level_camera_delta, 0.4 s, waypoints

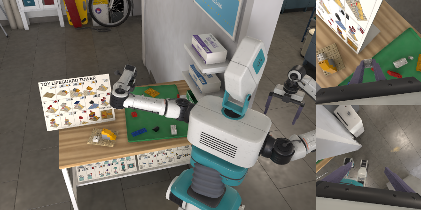R 635 943 1069, 0 100 0, 84 0 -54, 128. L -191 1128 1390, -18 98 8, 38 -1 93, 30. Base. Camera 1246, 1 64 77, 100 -2 0

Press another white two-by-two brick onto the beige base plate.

R500500500 L390504377499478500470 B500500500
